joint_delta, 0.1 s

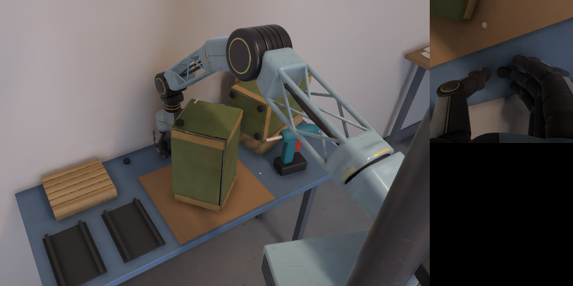R joints -20 70 7 61 -8 49 -62, 846 352 27, -1 2 -100, 1 100 2, 37, tips 0 -31 176, 30 29 178, 0 29 178, -30 29 178. Torso joints 571. Base. Camera -243 426 986, 74 -16 -65, -19 -98 3

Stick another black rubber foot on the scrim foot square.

R499510500495499492501497t500502500i500499500m500499500r500500500 B500500500
